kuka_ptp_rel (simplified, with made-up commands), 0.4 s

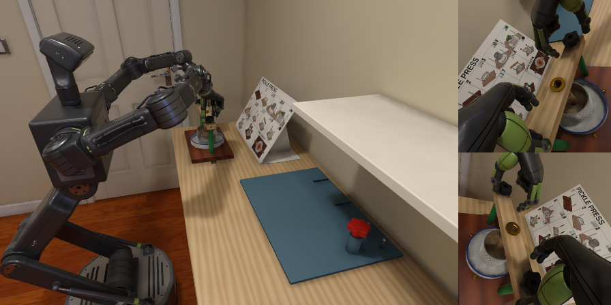R joints 114 12 -97 84 98 -58 28, 506 90 193, -1 0 -100, 69 73 -1, 68, tips 16 0 124, 23 82 125, 6 83 125, -10 40 66, -22 39 59. L joints 118 63 -101 97 107 -67 -6, 505 275 192, -1 1 -100, -77 64 1, 57, tips 16 -11 124, 24 -83 125, 6 -83 125, -10 -40 66, -21 -39 60. Torso joints 352. Base. Camera 327 -973 637, 20 84 -50, 97 -24 -1

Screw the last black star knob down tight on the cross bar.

R: PTP_REL {A1 3.10, A2 -0.80, A3 -2.69, A4 2.65, A5 -4.40, A6 -1.82, A7 15.27}
R: GRIP(54.5)
R: SET_thumb({thumb_x -0.3, thumb_y 10.0, thumb_z -0.3})
R: SET_index({index_x 0.0, index_y -0.9, index_z 0.0})
R: SET_middle({middle_x 0.0, middle_y -1.8, middle_z 0.2})
R: SET_ring({ring_x -1.0, ring_y 0.0, ring_z -0.1})
R: SET_little({little_x 0.8, little_y 0.0, little_z 0.0})
L: PTP_REL {A1 -2.48, A2 1.40, A3 2.84, A4 -7.10, A5 6.36, A6 -4.80, A7 -15.87}
L: GRIP(49.5)
L: SET_thumb({thumb_x 0.2, thumb_y -5.0, thumb_z 0.1})
L: SET_index({index_x 0.0, index_y 1.3, index_z 0.0})
L: SET_middle({middle_x 0.0, middle_y 0.2, middle_z 0.0})
L: SET_little({little_x 0.8, little_y 0.0, little_z 0.0})
SET_base({forward -0.2, left -0.8, turn_left -0.12})
